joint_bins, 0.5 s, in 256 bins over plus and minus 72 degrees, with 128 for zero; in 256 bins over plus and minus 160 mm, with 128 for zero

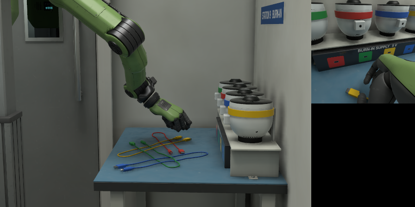R joints -35 51 92 -71 163, 231 -601 43, 41 -31 -86, -60 -80 0, 12, tips 17 28 106, 17 66 108, 6 43 74, -10 40 66. Torso joints 822. Base. Camera -1471 -563 406, 99 3 -16, 3 -100 -1

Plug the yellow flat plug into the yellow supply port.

132 124 123 128 125 31 128 128 128 128 128 128 128 128 128 128 128 128 128 128 128 128
